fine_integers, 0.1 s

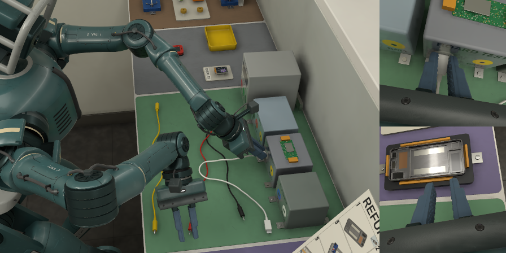R 412 -360 881, 9 -67 -74, -99 -12 0, 21. L 643 -107 853, 68 -2 -73, -1 -100 1, 15. Base. Camera 350 -970 1849, 8 70 -71, 99 -12 -1
41229,-36000,88078,19146,-16916,7464,2142,64256,-10657,85290,29102,-36,11400,1456,0,0,0

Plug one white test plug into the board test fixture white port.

41264,-35996,88059,19154,-16882,7433,2142,65508,-10116,85669,29024,43,11799,45,-7,-2,0
